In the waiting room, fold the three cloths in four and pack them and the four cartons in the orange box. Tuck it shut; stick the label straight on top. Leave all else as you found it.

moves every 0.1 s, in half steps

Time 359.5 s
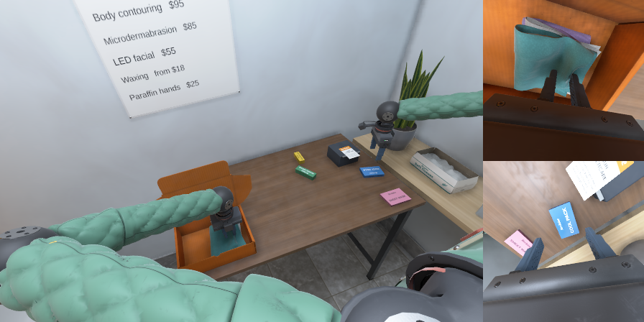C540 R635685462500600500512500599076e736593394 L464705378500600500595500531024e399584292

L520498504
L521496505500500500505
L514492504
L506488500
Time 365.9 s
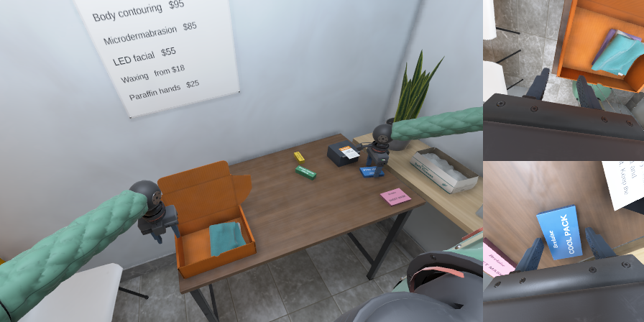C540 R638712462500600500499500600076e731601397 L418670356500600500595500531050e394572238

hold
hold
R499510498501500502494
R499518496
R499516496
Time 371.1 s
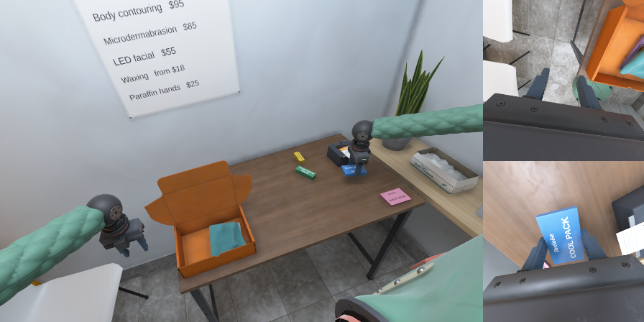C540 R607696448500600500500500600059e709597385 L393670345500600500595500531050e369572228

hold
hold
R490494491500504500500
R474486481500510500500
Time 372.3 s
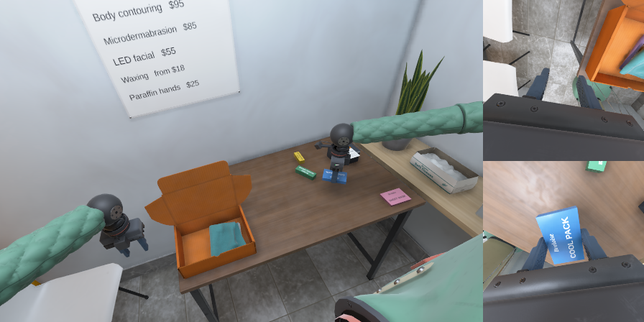C540 R577685429500600500540500592059e697601394 L393670346500600500595500530050e369572228

R418480452498530501500e435522539
R416482453500530500500e429526539
R417486455500528500500e426526538
R415488457501528502500e422528538
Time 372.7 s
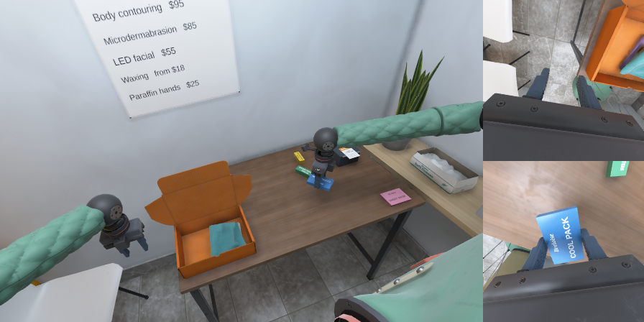C540 R559683420500600500558500581059e684606402 L393670345500600500595500530050e369572228

R416490459501524502500
R413492458500522500500
R413492458498520501500
R413492458498520501500e409526530
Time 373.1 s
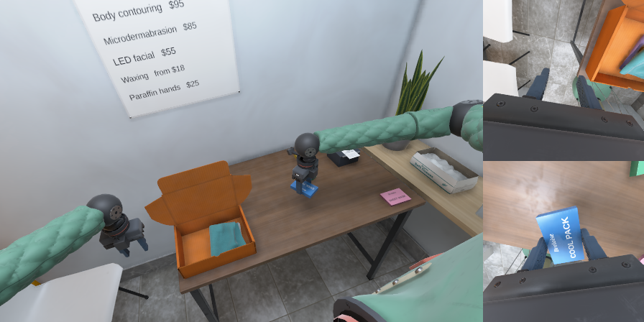C540 R540681412500600500571500571059e668612408 L393670346500600500595500530050e369572228

R410494455501520502500e402524528
R411494457501520502500
R411494457500520500500
R411492457500520500500
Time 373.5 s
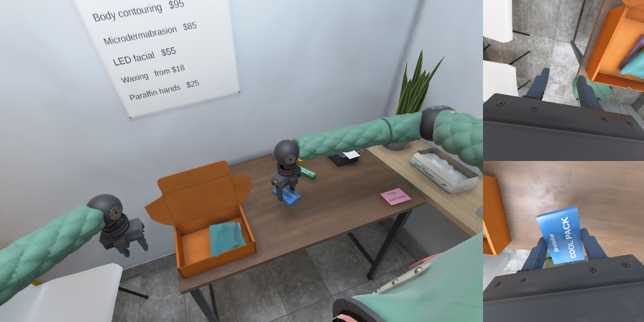C540 R521681403500600500580500560059e649617413 L393670345500600500595500530050e369572228

R411494457500520500500
R408494456501520502500e393524508
R409494457501520502500e392518506
R409494457501520502500
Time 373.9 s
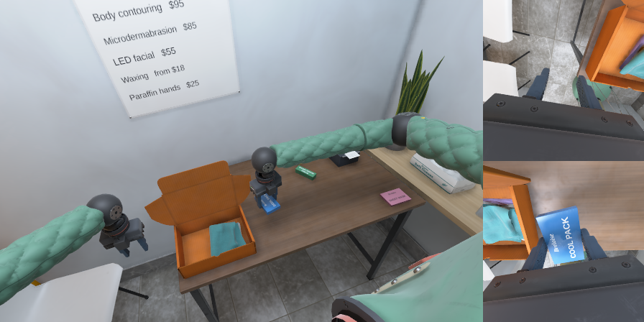C540 R501680395500600500588500547059e629621416 L393670346500600500595500530050e369572228

R411496457500520500500
R411494457500520500500
R412494459500520500500
R412496459501518502500e395516484
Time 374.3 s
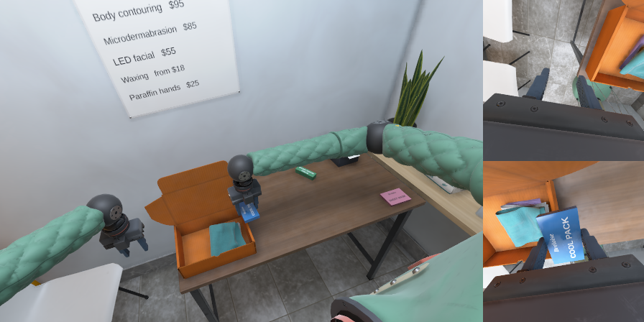C540 R482680386500600500594500534059e608626414 L393670346500600500595500530050e369572228

R408498460501512502500e392508482
R403496464
R399498471
R394500475
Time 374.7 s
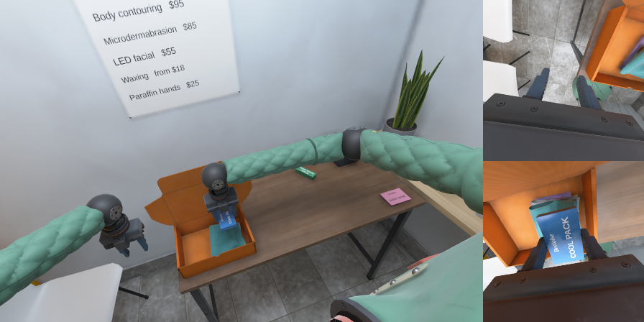C540 R461680380500600500595500530059e586627410 L393670345500600500595500530050e369572228

R396502481e391498466
R399502482e392494463
R409502487e402494462
R418508490e410498459
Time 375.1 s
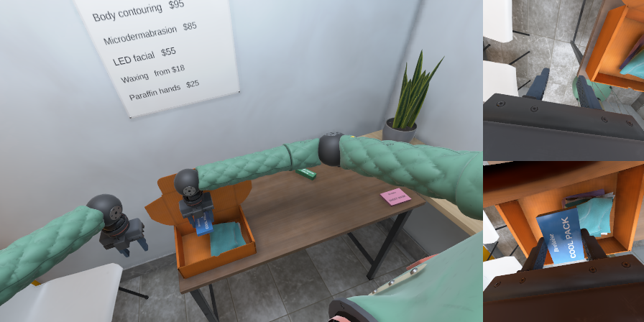C540 R440681377500600500595500531059e566626404 L393670346500600500595500530050e369572228

R434524493e427506460
R447540495e440514461
R465546497
R479538501
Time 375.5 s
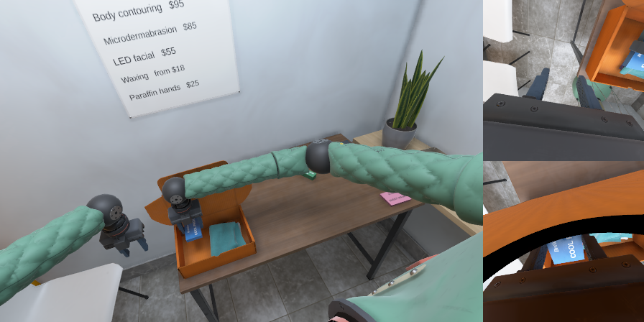C540 R429690377500600500595500531059e555628398 L393670346500600500595500530050e369572228

R492522501
R500506500
hold
hold
hold
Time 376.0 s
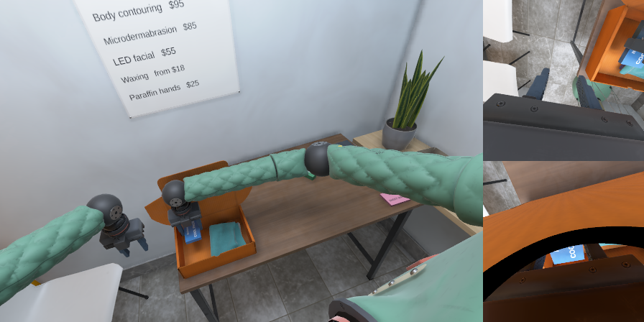C540 R428692377500600500595500531059e554630396 L393670345500600500595500530050e369572228

R502504499
R502512499
R504520499
R504528499
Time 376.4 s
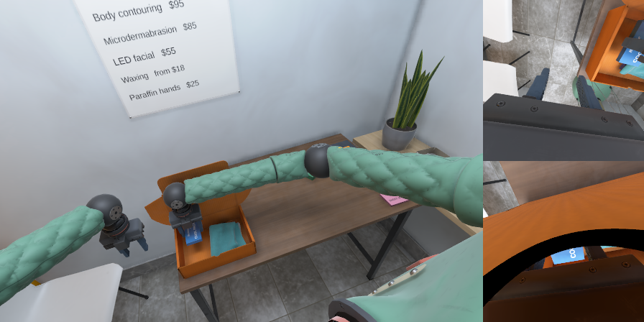C540 R428696377500600500595500531059e554631396 L393670345500600500595500530050e369572228

R503534497
R501538497
R502536499e481514481
R502538499e483512482
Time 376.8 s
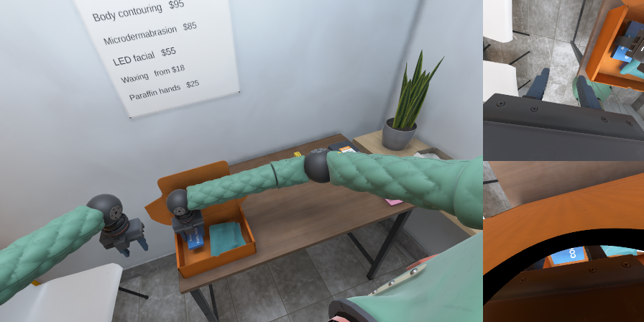C540 R428704377500600500595500531059e554635394 L393670345500600500595500530050e369572228

R502534499500500500500
R503532497
R501524497
R501516497
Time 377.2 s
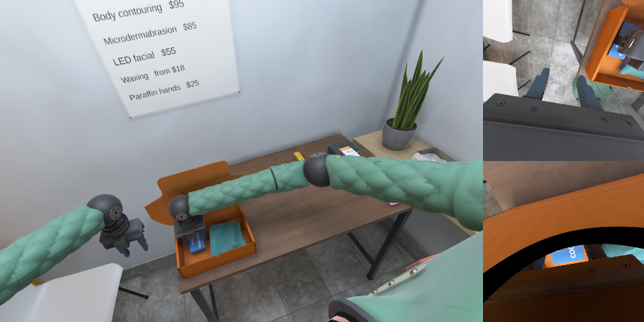C540 R428711377500600500595500531059e553637392 L393670346500600500595500530050e369572228

R502506499
hold
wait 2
R504500499
R504506499
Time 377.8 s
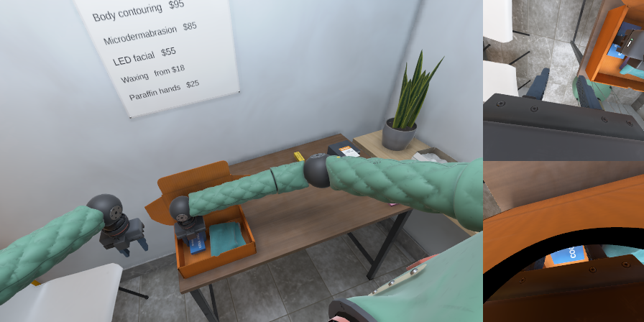C540 R428712377500600500595500531059e553638391 L393670346500600500595500530050e369572228

R504508499
R502508499
hold
hold
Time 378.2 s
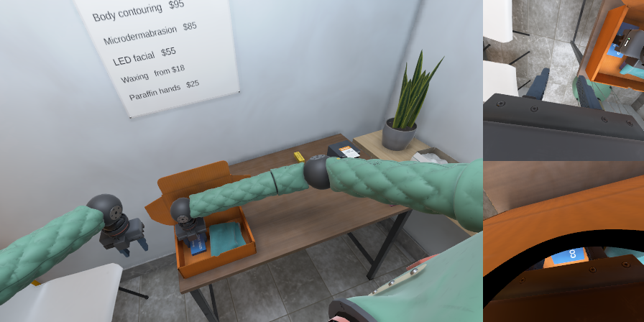C540 R428714377500600500595500531059e553639390 L393670346500600500595500530050e369572228

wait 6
R501496497
R501496497500500500510
hold
hold
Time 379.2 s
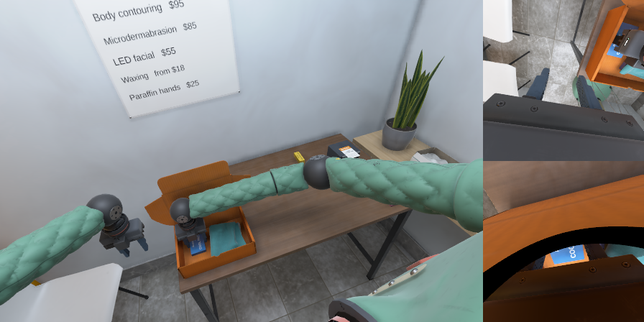C540 R428714377500600500595500531060e553639390 L393670346500600500595500530050e369572228

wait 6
R504496499
hold
hold
R504496499
hold
R504494499
R502478499
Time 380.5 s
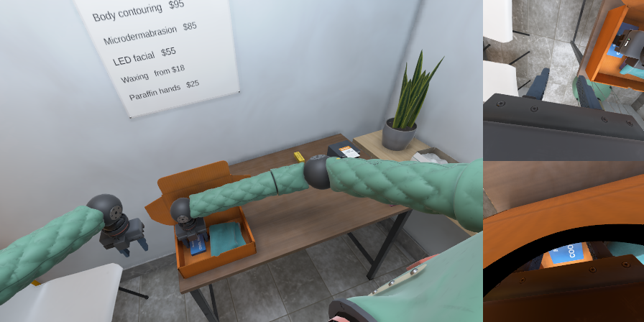C540 R428714377500600500595500531069e553639391 L393670346500600500595500530050e369572228

R502458499
R502432499
R504416499
R506402498503500501500e489458518
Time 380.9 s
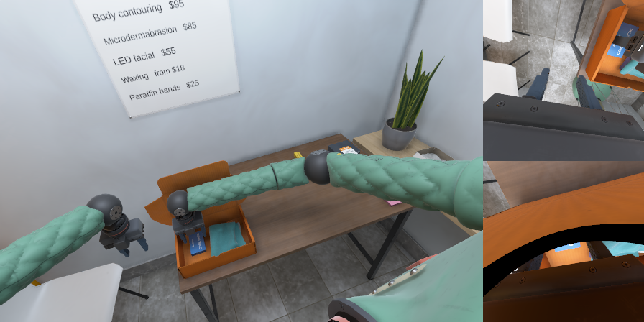C540 R428702377500600500595500531069e554635393 L393670346500600500595500530050e369572228

R514400497e497456522
R540410499500500500500e518466528
R563424499
R584448503
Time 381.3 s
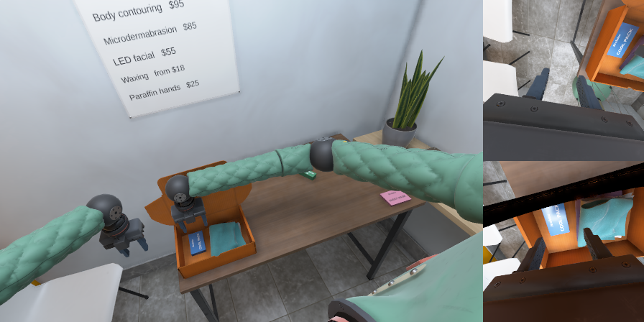C540 R433686376500600501595500531069e560627401 L393670346500600500595500530050e369572228

R591474505
R601490510
R606492512499500498503e583502531
R613492516e593500531
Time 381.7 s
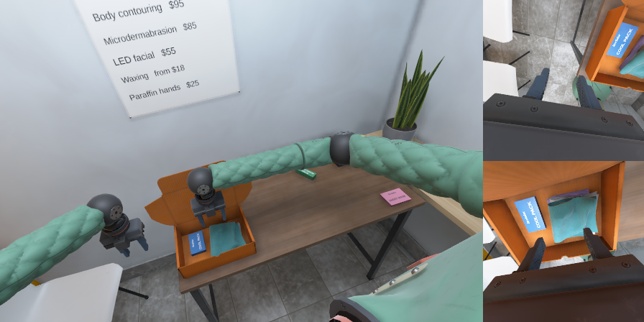C540 R455680378499600501595500531069e578628408 L393670346500600500595500530050e369572228

R617494519e598500527
R615498520500498500500e601502522
R612498523500496500500e600498518
R610498523499488498500e596494515
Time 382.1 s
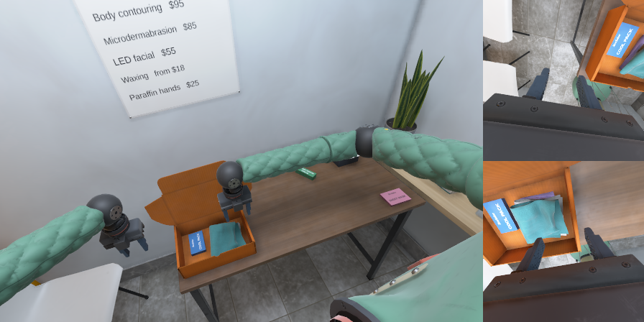C540 R478680382499600501595501532072e601628413 L393670345500600500595500530050e369572228

R604498525499478498503e594486514
R602500526499474498500e592484510
R605500527499472498500e596482507
R603500528500474500500e599480504
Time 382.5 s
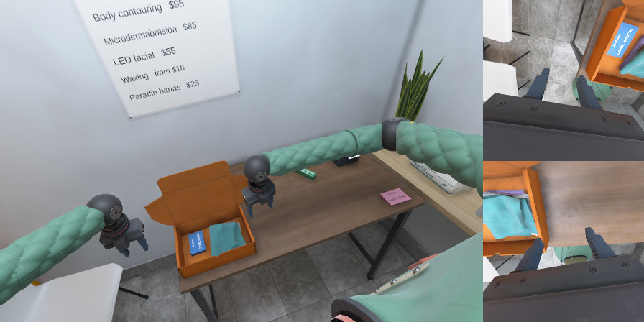C540 R499680387500600501588500548075e623624415 L393670346500600500595500530050e369572228

R603502530500474500503e599478499
R604502532500474500500e598476496
R604502532499474498500
R602504530499474498500
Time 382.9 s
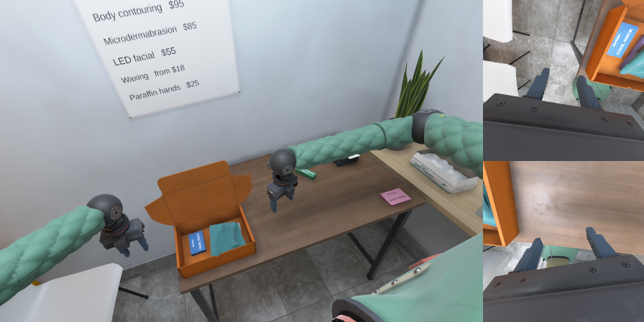C540 R521681393500600501577500563078e646619414 L393670345500600500595500530050e369572228

R602504530500474500503
R604506532500474500500
R602504530500474500500e591470475
R602504530500474500500e588464474
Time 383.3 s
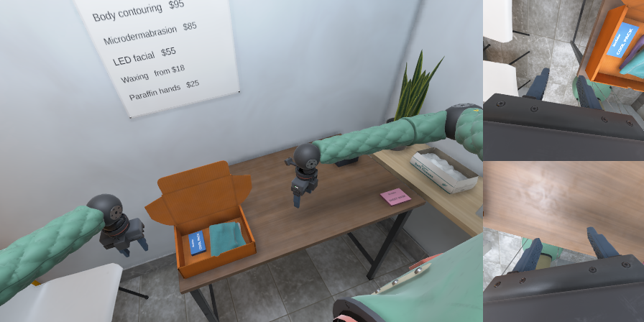C540 R542682400499600500564500577081e667613408 L393670345500600500595500530050e369572228

R602504530500474500503
R603506530499474498500
R600504527500474500500
R605506527500474500500
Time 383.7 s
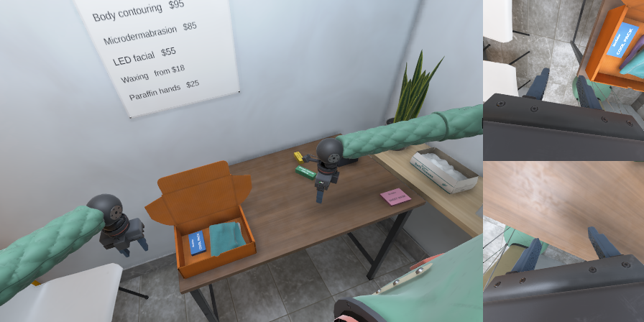C540 R560683405500600500550500587084e687606400 L393670345500600500595500530050e369572228

R607508527500474500500e579466454
R606508525501472497500e575462455
R603508523502470499500
R603508522500472500500
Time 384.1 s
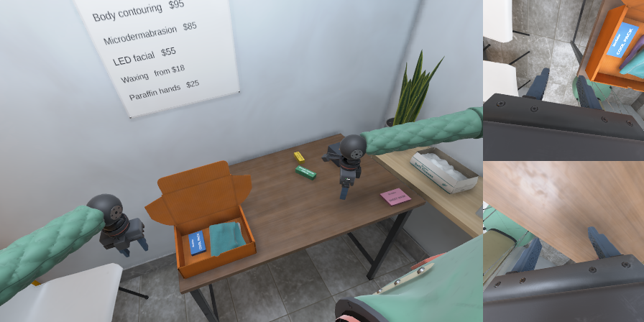C540 R584686411500600501529499596084e705599388 L393670345500600500595500530050e369572228

R602510520500472500500
R603512517500472500500
R605514516500472500500
R606514518500472500500
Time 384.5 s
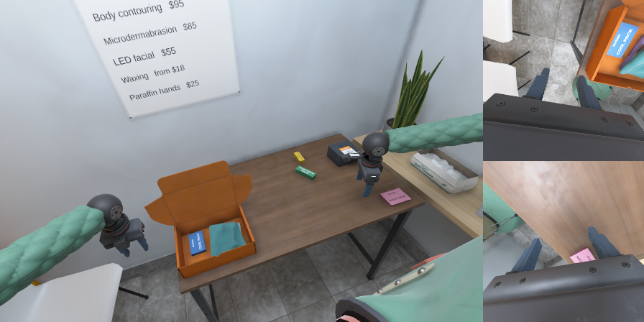C540 R606688414499600500509500600084e719593375 L393670346500600500595500530050e369572228

R603514517502470499500
R606516514501470497500
R604516513499472498500
R598514513500474500500
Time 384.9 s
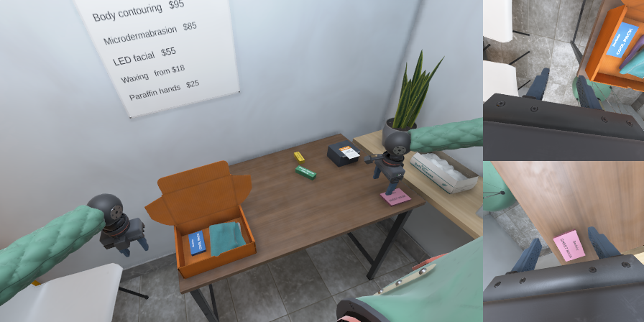C540 R627692418500600500488500599084e729587362 L393670346500600500595500530050e369572228

R586512510500476500500
R570510507500480500500
R548506504500486500500
R524502502
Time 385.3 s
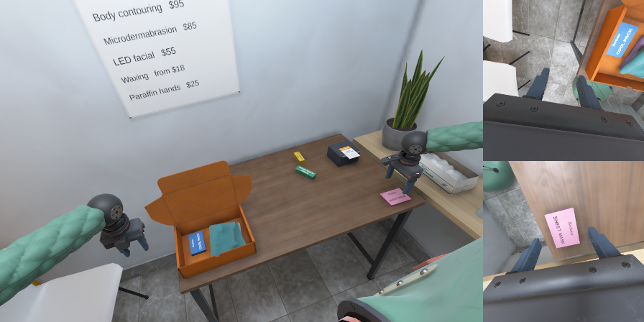C540 R642694419499600500474500596084e734583354 L393670346500600500595500530050e369572228

R510500499502498499500
R501498497
hold
hold
hold
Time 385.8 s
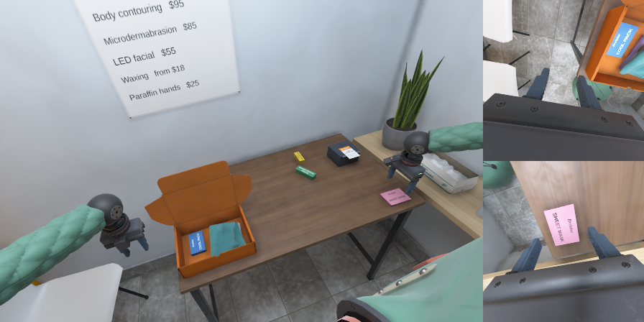C540 R643695420500600501473499596084e735582353 L393670346500600500595500530050e369572228

R499498498
R497498499
hold
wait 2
R504506499
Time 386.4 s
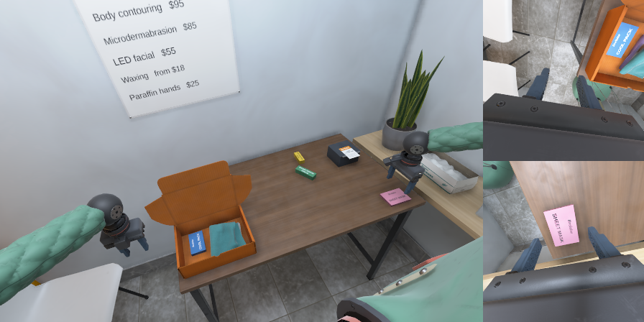C540 R643695420500600501473499596084e735582354 L393670346500600500595500530050e369572228

R508516497
R512528498
R513536500497500499500
R513544500
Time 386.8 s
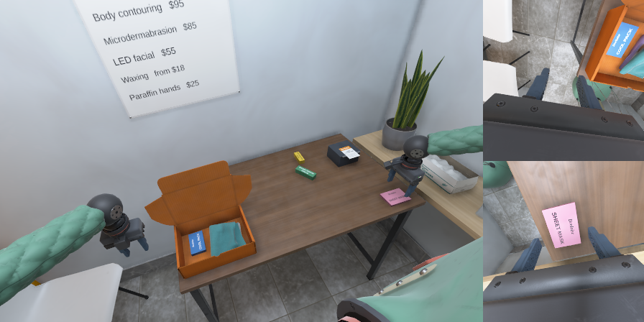C540 R645701420500600500473500596084e734584355 L393670346500600500595500530050e369572228

R508548499
R506548498
R502542499e485514524
R501532497
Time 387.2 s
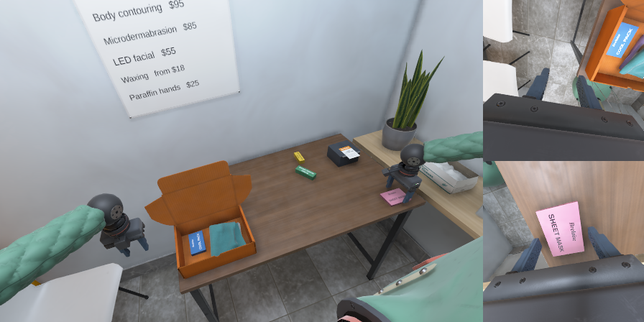C540 R646711420500600499473501596084e732587358 L393670346500600500595500530050e369572228

R499520498
hold
R499500498
hold
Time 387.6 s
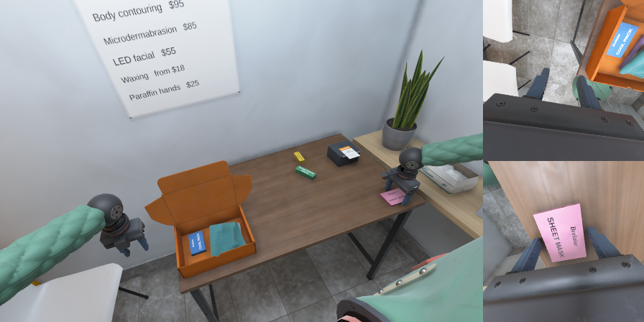C540 R646714420500600500473501596084e731588359 L393670346500600500595500530050e369572228

hold
R502498499500500500497
R502502499500500500496
R500508500
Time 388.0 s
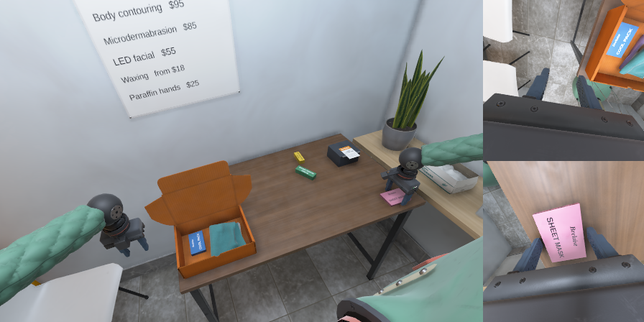C540 R646715420500600499473501596080e731588359 L393670346500600500595500530050e369572228

R500506500502500499500
R499502498
hold
hold
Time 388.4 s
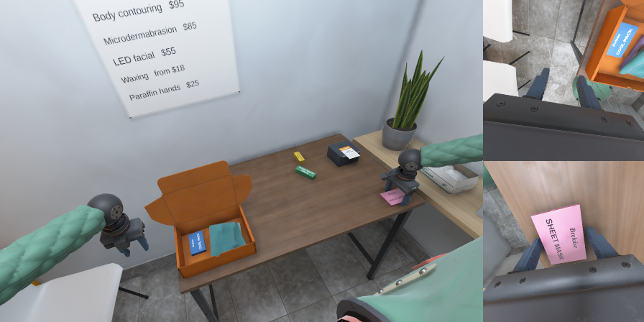C540 R646715420500600500473500596080e731588360 L393670346500600500595500530050e369572228

R501498497500500500497
R501498497500500500496
hold
R499496498501500502497
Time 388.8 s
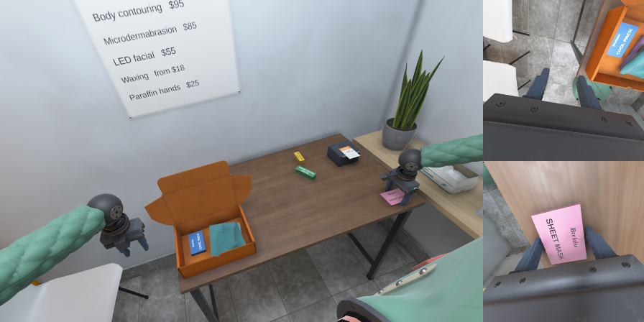C540 R646716420500600500473500596073e731588360 L393670346500600500595500530050e369572228

hold
R500498500500500500497
hold
R499498498500500500497
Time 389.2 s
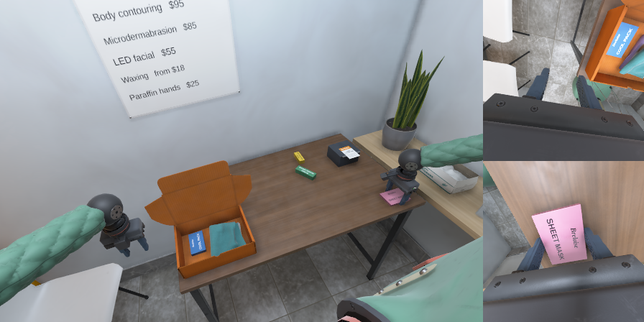C540 R646716420500600500473500596070e731588360 L393670346500600500595500530050e369572228

R501496497
hold
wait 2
R497490497
R493482498
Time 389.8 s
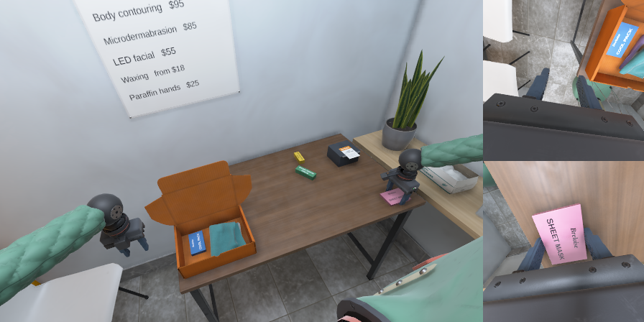C540 R646715420500600500473500596069e731588360 L393670346500600500595500530050e369572228

R489470498
R487460498
R484454497
R482452498
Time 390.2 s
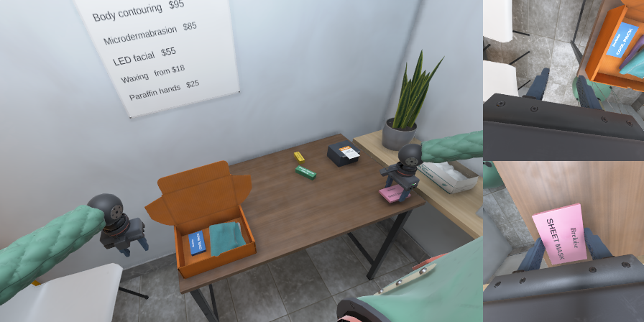C540 R643708420500600500473500596069e732586358 L393670346500600500595500530050e369572228

R482454498
R482458498
R486466496
R493474498
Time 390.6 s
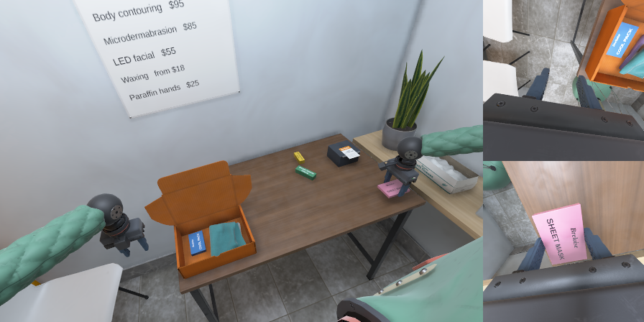C540 R640700420500600500473500596069e732585358 L393670346500600500595500530050e369572228

R497486499
hold
R499498498
hold
R497496497
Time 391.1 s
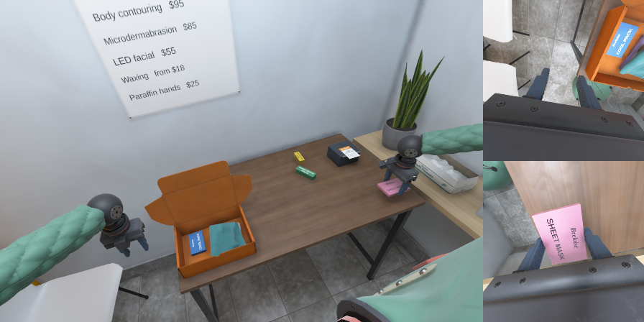C540 R639699420500600500473500596069e732585357 L393670346500600500595500530050e369572228

R483492495500504500500
R466488495500510500500
R444482492500516500500
R424476488500522500500
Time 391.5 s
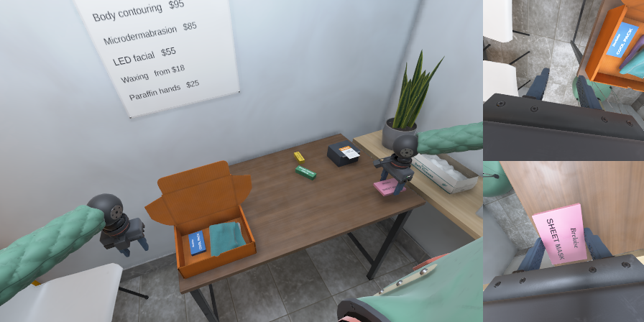C540 R633697419500600500479500598069e730586361 L393670346500600500595500530050e369572228

R408472485500526500500e458524557
R404472485500526500500e450522564
R401472483500528500500
R402474481500528500500
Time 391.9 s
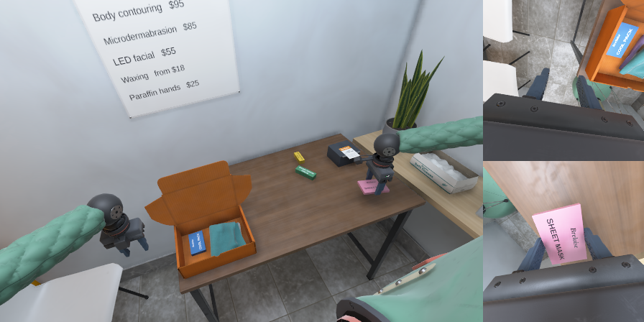C540 R613691417500600500498500600069e722591372 L393670346500600500595500530050e369572228

R402474481500528500500
R402476481500528500500
R402478481500528500500
R404480478501528502500e424532562
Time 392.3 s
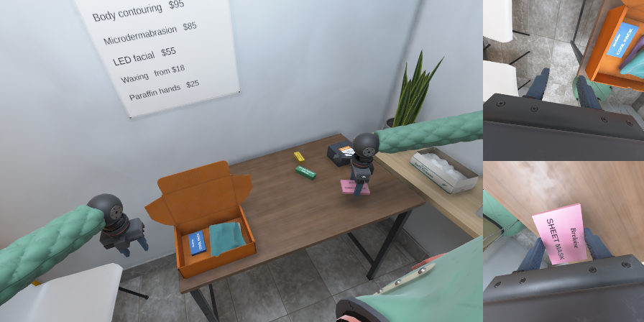C540 R592687413501600500519500598069e710597384 L393670346500600500595500530050e369572228

R404480478501528502500e422528561
R401482477500528500500e416528563
R403486476500528500500
R407490475500528500500
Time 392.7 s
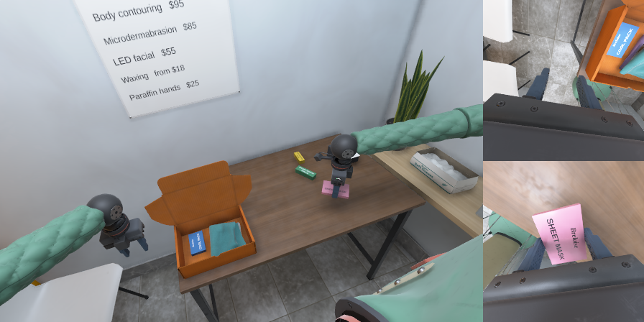C540 R571684409500600500538500592069e694603396 L393670346500600500595500530050e369572228

R406490473501526502500
R405492471501526502500
R407492471500526500500e401530545
R407492469500526500500e398526542
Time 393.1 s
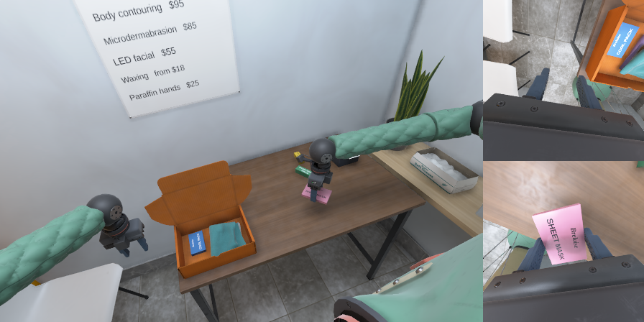C540 R551683404500600500555500583069e676610405 L393670346500600500595500530050e369572228

R405490469501526502500
R402490468501526502500
R406494467500524500500
R403494466500526500500e390530523
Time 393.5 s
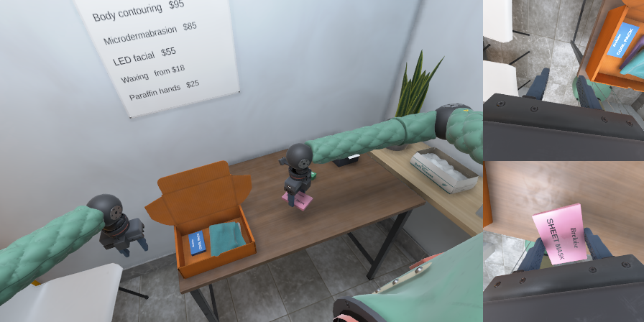C540 R531681398501600500570499572069e656616412 L393670345500600500595500530050e369572228

R404492468501526502500e390526519
R404492468501526502500e393526514
R406494467501526502500e393528508
R407494469500526500500e391526504
